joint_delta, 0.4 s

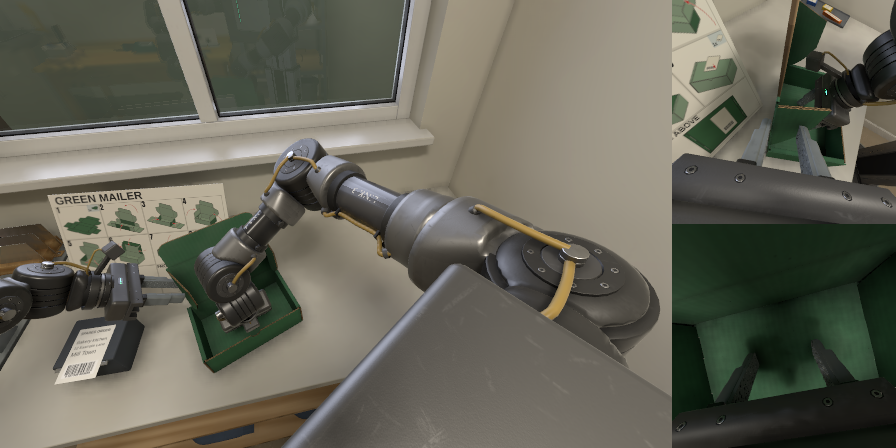R joints 80 11 -119 98 -63 -35 9, 506 -125 787, 35 -7 -93, -20 -98 0, 69. L joints 88 13 -120 69 -17 38 -113, 587 -27 931, -17 -74 -65, -98 20 3, 34. Torso joints 771. Base. Camera 106 -55 1469, 51 -49 -71, -69 -72 0

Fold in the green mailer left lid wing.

R491501496487514503482501 L472471523468518499510475 B500500500
